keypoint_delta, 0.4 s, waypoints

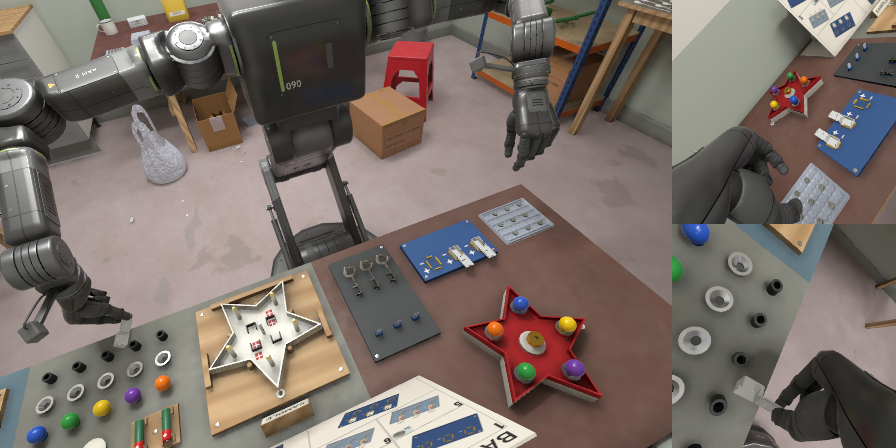R -493 615 333, 47 86 22, -87 49 -7, 0, tips 15 42 124, 16 54 126, 6 44 67, -9 41 59, -21 41 54. L 339 466 588, 0 100 0, -3 0 100, 17, tips 15 -24 124, 15 -70 126, 6 -43 74, -10 -40 66, -21 -39 60. Base. Camera 1420, -6 74 67, 100 8 0

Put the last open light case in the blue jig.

R473520495544459510550467511t501506498i501493498m500500500r500500501l501500501 L500500500500500496500500505t500501500i500500500m500500500r500500500l500500499 B500500500
